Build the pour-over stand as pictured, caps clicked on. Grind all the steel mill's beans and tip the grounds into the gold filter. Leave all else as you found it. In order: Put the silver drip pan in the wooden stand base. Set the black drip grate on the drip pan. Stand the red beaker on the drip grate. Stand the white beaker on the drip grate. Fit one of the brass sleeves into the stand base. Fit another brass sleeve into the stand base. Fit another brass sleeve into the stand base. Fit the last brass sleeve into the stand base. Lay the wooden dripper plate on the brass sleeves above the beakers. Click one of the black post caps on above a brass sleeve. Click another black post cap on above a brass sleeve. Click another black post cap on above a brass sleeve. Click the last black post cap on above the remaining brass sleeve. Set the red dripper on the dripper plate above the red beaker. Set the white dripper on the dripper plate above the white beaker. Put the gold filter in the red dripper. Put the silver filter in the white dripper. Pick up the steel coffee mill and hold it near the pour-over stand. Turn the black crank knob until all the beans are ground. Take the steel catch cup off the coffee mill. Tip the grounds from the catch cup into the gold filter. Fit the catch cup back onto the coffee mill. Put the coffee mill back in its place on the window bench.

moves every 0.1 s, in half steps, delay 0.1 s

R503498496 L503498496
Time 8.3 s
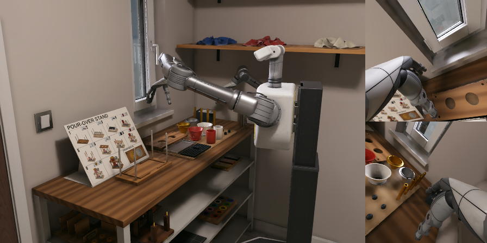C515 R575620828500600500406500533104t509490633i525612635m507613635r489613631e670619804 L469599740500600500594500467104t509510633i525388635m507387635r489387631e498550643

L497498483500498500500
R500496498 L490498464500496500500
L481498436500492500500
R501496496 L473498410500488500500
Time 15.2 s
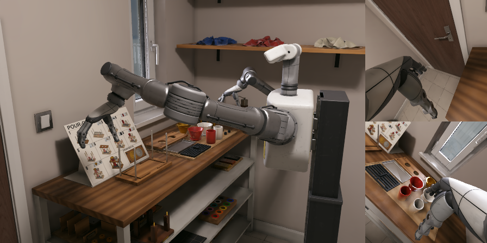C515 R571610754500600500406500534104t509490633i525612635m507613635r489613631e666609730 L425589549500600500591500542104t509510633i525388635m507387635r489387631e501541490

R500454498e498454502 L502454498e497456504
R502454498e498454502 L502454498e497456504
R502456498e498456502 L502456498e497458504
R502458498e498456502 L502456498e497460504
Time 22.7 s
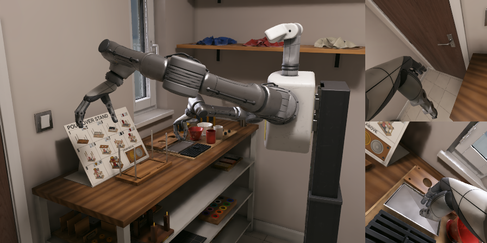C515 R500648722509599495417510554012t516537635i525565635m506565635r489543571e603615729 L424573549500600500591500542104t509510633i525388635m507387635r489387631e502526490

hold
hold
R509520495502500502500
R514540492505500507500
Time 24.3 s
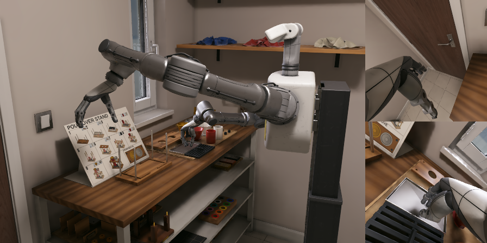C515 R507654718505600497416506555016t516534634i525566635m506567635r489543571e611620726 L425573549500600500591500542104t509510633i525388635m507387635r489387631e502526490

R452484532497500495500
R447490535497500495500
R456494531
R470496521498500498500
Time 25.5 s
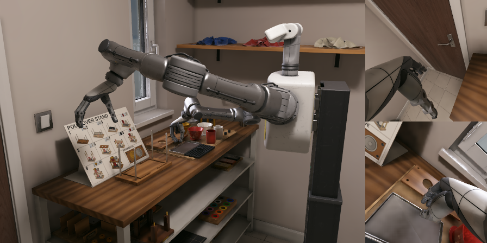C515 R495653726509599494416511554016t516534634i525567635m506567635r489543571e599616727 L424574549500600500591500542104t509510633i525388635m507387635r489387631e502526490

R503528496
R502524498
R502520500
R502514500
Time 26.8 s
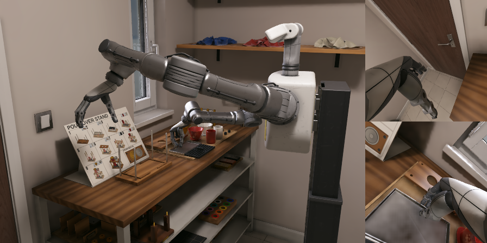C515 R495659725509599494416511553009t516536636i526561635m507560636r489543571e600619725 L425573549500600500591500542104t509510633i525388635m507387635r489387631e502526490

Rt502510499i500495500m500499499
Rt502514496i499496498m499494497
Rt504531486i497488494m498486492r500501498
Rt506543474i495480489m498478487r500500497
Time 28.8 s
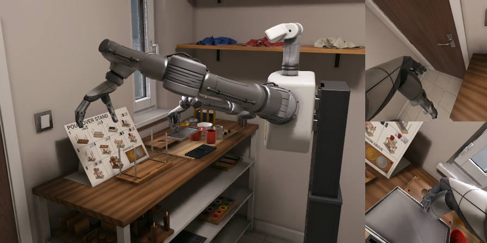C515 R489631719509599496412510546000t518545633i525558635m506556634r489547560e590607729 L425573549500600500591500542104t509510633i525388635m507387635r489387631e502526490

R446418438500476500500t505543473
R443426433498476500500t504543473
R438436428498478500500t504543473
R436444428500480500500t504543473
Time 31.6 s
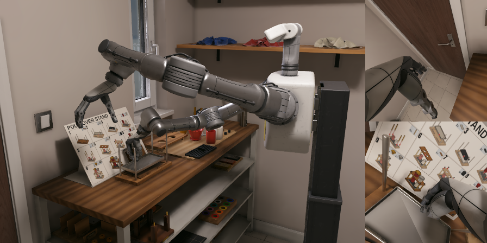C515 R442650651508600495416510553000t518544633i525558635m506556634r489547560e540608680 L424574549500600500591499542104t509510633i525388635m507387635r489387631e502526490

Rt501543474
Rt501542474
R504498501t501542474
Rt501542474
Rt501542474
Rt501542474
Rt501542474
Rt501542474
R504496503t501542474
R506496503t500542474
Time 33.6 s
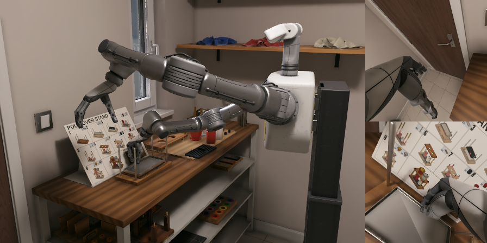C515 R444655650508599494411510544000t518544633i525558635m506556634r489547560e543611682 L424573549500600500591500542104t509510633i525388635m507387635r489387631e502526490

R502506500t499542475
R500502502t499542475
R499500504t499542475
R499500504t499542475
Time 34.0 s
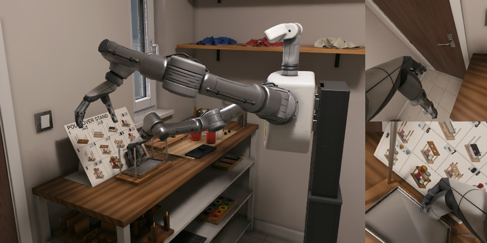C515 R444656650508599493410510543000t518544633i525558635m506556634r489547560e543612682 L425573549500600500591500542104t509510633i525388635m507387635r489387631e502526490

Rt499542475
Rt499542474
Rt499542474m498479487
Rt498542474
Rt498542474
R502500502t498523490i498488495m499489494
Rt500501500i500501500m499500500
Rt500500499m499501500
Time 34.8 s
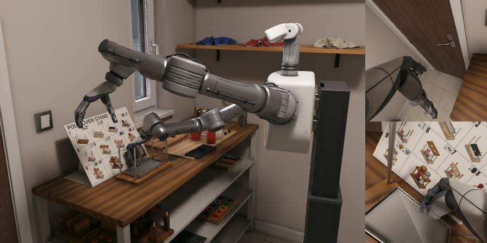C515 R443656651507599493410510543000t517543634i525558635m507556634r489547560e543612682 L424574549500600500591500542104t509510633i525388635m507387635r489387631e502526490

Rt500500499
Ri500501500m500501500
Rt500501500m500501500
Rt499496500i500505500m500505500
Rt499495500i500505500m500506500r500498505
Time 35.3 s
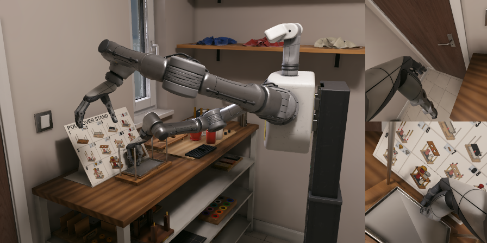C515 R443656651508599493410510543001t517541633i525560635m506558635r489547560e543612682 L424574549500600500591499542104t509510633i525388635m507387635r489387631e502526490

Rt499494501
Rt499495501r500499506
R504488501m501501501r500499506
R504468499t499496501
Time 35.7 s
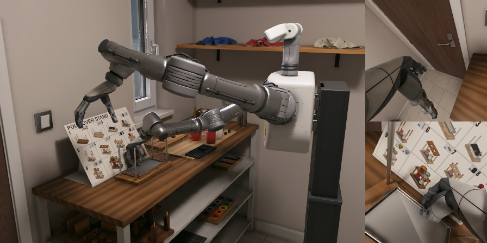C515 R443656651508599493410510543011t516537634i525565635m506564635r489545566e543612682 L424574549501600500591499542104t509510633i525388635m507387635r489387631e502526490

R504440501500496500500t499496500i501504500m500505500r500499503e488472512
R507416505500486500500t500498500e487460526
R516400511500478502500e493458539
R529396519500474502500
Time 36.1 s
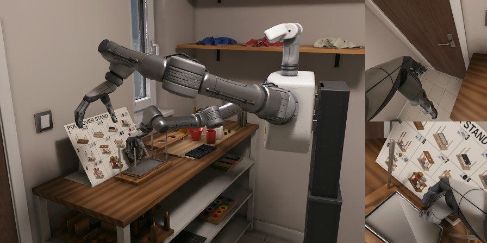C515 R443645651508599493409510539019t516532634i526568635m507568635r489544571e542607686 L424574549501600500591499542104t509510633i525388635m507387635r489387631e502526490

R545404530500470502500
R562418541500466502500
R576440550500464502500
R585458558500462502500
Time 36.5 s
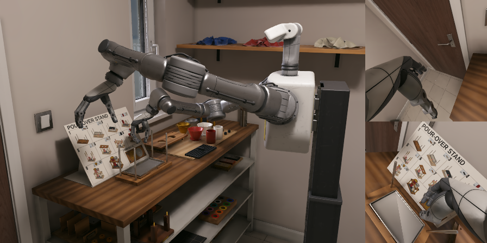C515 R452626657506600495402507519020t516532634i526569635m507569635r489544571e546601699 L424574549501600500591499542104t509510633i525388635m507387635r489387631e502526490

R589474560498462500500
R589484558498462500500
R588490556500462502500
R586496556500462502500e584488568
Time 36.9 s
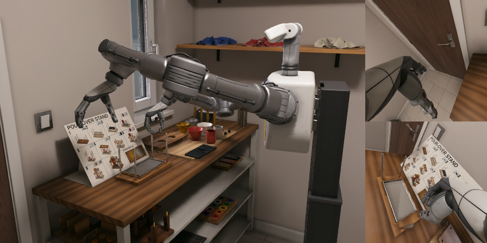C515 R472619670505600497401505489020t516532634i526569635m507569635r489544571e566601720 L424574549501600500591499542104t509510633i525388635m507387635r489387631e502526490

R585502558498462500500
R585506558498462500500
R585508558498462502500
R587512558500462502500
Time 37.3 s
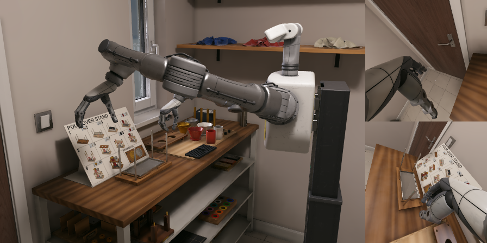C515 R487620680504600499406504465020t516532634i526569635m507569635r489544571e581599730 L424574549501600500591499542104t509510633i525388635m507387635r489387631e502526490

R589516558500462502500
R589522558498462500500
R591528559498464500500
R589536558500466502500
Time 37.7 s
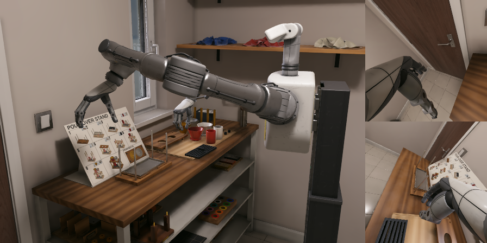C515 R507624693502600500421502438020t516532634i526569635m507569635r489544571e607593740 L425573549500600500591499542104t509510633i525388635m507387635r489387631e502526490

R582550553500466502500
R571566545498468500500
R551570533498476500500
R531564520500482500500
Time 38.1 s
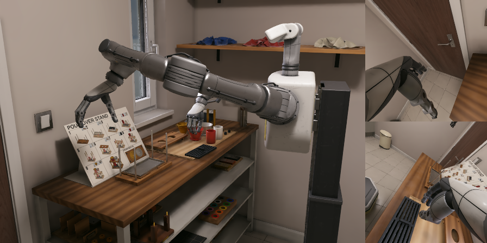C515 R522635704501600499438500422020t516532634i526569635m507569635r489544571e622593741 L425573549500600500591500542104t509510633i525388635m507387635r489387631e502526490

R517550509502488500500
R508534501500492500500
R502518498500496500500
R502508498
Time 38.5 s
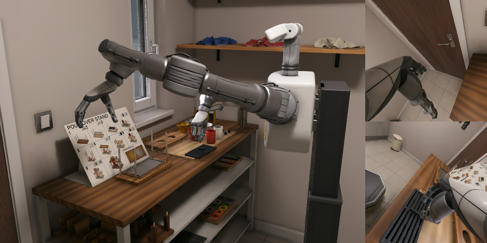C515 R525645706500600499445499417020t516532634i526569635m507569635r489544571e623596740 L424574549500600500591500542104t509510633i525388635m507387635r489387631e502526490

R502504500
R502504500
hold
R502500498
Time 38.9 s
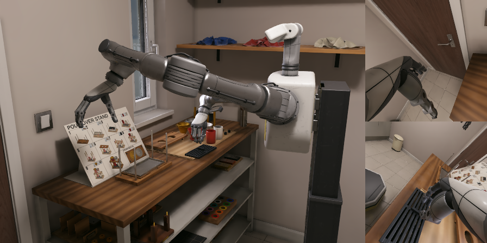C515 R525646706500600499445500417020t516532634i526569635m507569635r489544571e623596740 L425573549500600500591500542104t509510633i525388635m507387635r489387631e502526490

R502500498
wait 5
R500498498
hold
hold
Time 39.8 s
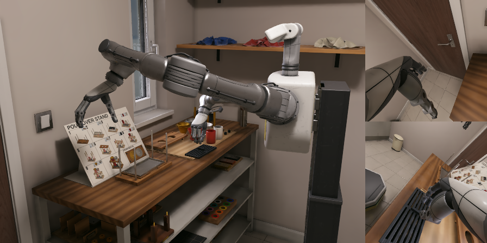C515 R525647706500600500445500417020t516532634i526569635m507569635r489544571e623597740 L425573549500600500591500542104t509510633i525388635m507387635r489387631e502526490

hold
R497514504500502500500
R494530509502504500500
R494540509502506500500
R497540504
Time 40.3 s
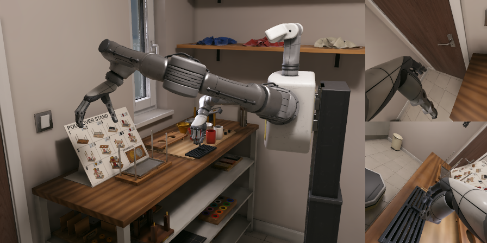C515 R524651707500600500443500418020t516532634i526569635m507569635r489544571e622599738 L425573549500600500591500542104t509510633i525388635m507387635r489387631e502526490

R500530500
R500516498
R500506500
hold
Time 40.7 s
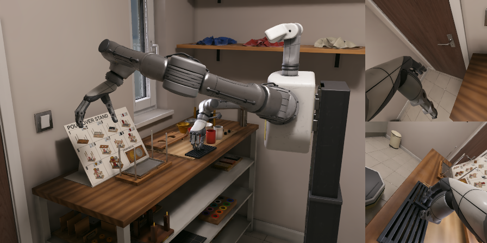C515 R523657707500600500442500418020t516532634i526569635m507569635r489544571e622602737 L425573549500600500591500542104t509510633i525388635m507387635r489387631e502526490

hold
Rt500502500m500499500
Rt501505500i500496500m500496500
R502498498t501505500
Rt501505500i500496500m500496500
Rt501504500i500496500m500496500
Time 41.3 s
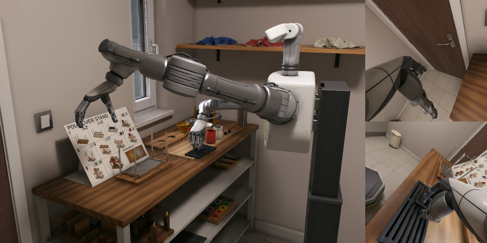C515 R523657707500600500442500418012t516537634i526565635m507565635r489544571e622602737 L425573549500600500591500542104t509510633i525388635m507387635r489387631e502526490

Rt501504500i500496500m500496500
Rt501504500i499496500m500496500
Rt500500501i499500500m500495500
Rt500504498i499498499m500499499
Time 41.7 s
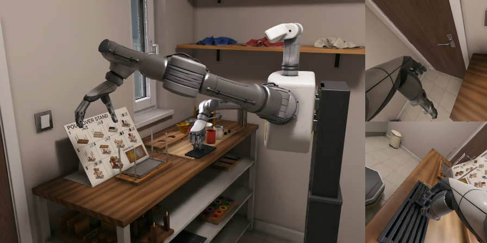C515 R523657707500600500442500418006t517540635i526562635m507561635r489544571e622602737 L425573549500600500591500542104t509510633i525388635m507387635r489387631e502526490

Rt501514495i499494498m500495497r500500498
Rt502519492i499492497m500493496r500500497
Rt502517493r500500497
Rt501516494i498492497r500500497
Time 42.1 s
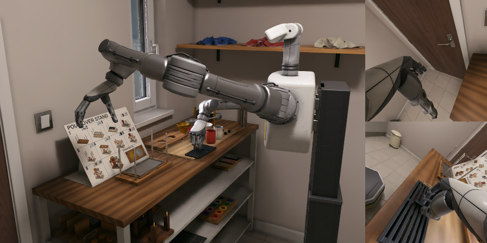C515 R523657707500600500442500418002t517542634i526561635m507561635r489544568e622602737 L424573549500600500591500542104t509510633i525388635m507387635r489387631e502526490

Rt501516494r500500497
Rt501516494m499492496r500500497
Rt501516494r500501497
Rt501516494r500501497
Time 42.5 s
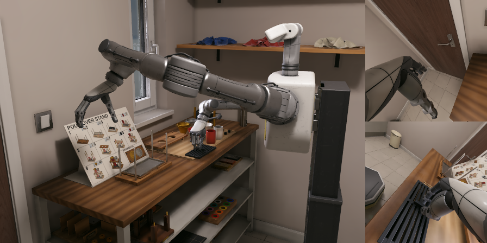C515 R523657707500600500442500418003t517542634i525561635m507560635r489544565e622602737 L425573549500600500591500542104t509510633i525388635m507387635r489387631e502526490

Rt501516494r500501497
R502490498t501516494
R502482498t501516494r500501498
R498466500t501516494m499493497
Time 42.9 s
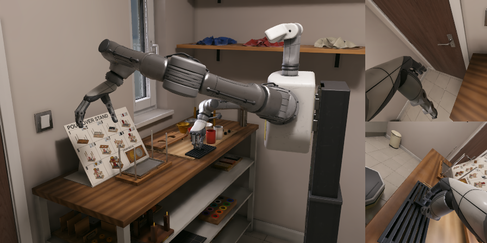C515 R523655707500600500442500419003t517542634i525561635m507560635r489545561e622601738 L424573549500600500591500542104t509510633i525388635m507387635r489387631e502526490

R492452499t501516494r500501499
R483434495t501517494i499491497
R473422489t501520493i498490497m500491496
R460412485t502522491i498488495m500490495
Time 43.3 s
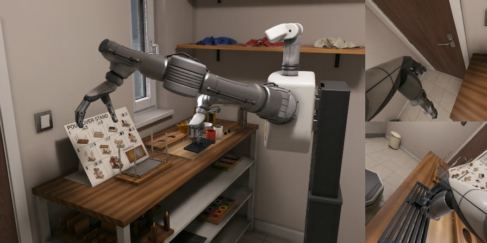C515 R520643707500600501442501419001t517543634i526561635m506560635r489546560e618596740 L425573549500600500591500542104t509510633i525388635m507387635r489387631e502526490

R447412478500498500500t502522491i497487495
R434416472t502522491
R427422465t502522491m499489495
R424430456498498500500t501522491
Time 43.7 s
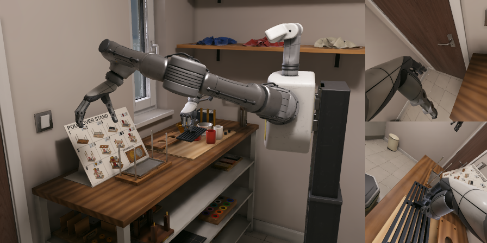C515 R506626701500600501443501418001t517543634i525561635m507560635r489546560e602592740 L424573549500600500591500542104t509510633i525388635m507387635r489387631e502526490

R421434452t501521491
R420438445500498502500t501522491
R421442441t501522491
R422448435t501522491
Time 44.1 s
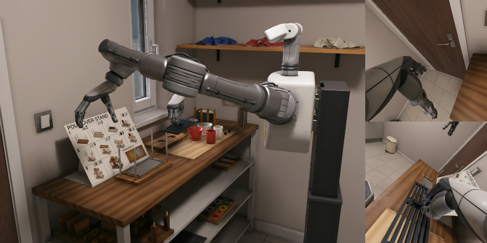C515 R489613690501600500444500417001t517543634i525561635m506560635r489546560e581588734 L424574549500600500591500542104t509510633i525388635m507387635r489387631e502526490

R423452432t501521491
R426458426500498502500t501521491
R428466422t501521491
R431476417500498502500t501521491
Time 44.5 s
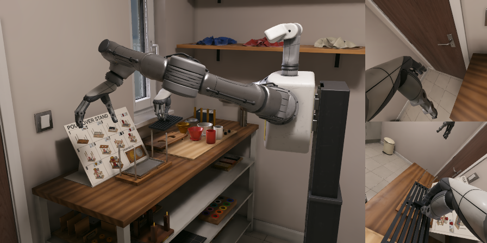C515 R473605675501600500445500416001t517543634i525561635m506560635r489546560e562584724 L424574549500600500591500542104t509510633i525388635m507387635r489387631e502526490

R436488416t501521491
R444508417500498502500t501521491
R451528420t501521491
R462550428t501521491
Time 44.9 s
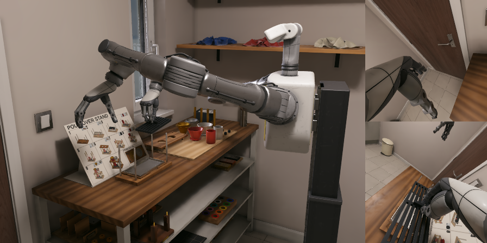C515 R461605659501600500446501416001t517543634i525561635m506560635r489546560e550583715 L424574549500600500591500542104t509510633i525388635m507387635r489387631e502526490

R470568440t501521491
R482584454500498502500t500521491
R490596466t500521491
R496598479t500521491
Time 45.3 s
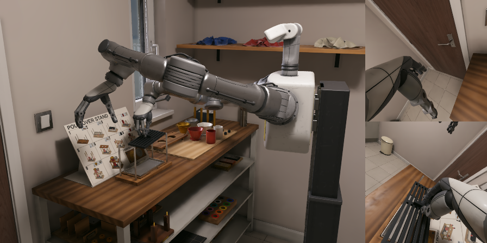C515 R455623646501600500447501415001t517543634i525561635m506560635r489546560e544591703 L424574549500600500591500542104t509510633i525388635m507387635r489387631e502526490

R500592488t500521491
R503582494t500521491
R504566499t500521491
R504548501t500521491
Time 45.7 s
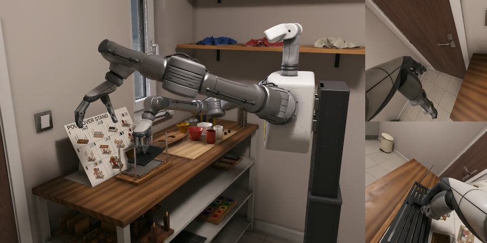C515 R454640644500600500447500415001t517543634i525561635m506560635r489546560e546600699 L424574549500600500591500542104t509510633i525388635m507387635r489387631e502526490

R504534503t500521491
R502520500t500521491
R504512501t500521491
R504506501t500521491
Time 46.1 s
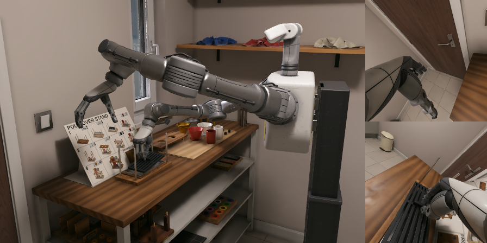C515 R454646644500600500447500415001t517543634i525561635m506560635r489546560e546603698 L424574549500600500591499542104t509510633i525388635m507387635r489387631e502526490

Rt500521491
R504500501t500521491
Rt500521491
Rt499521491i498487494
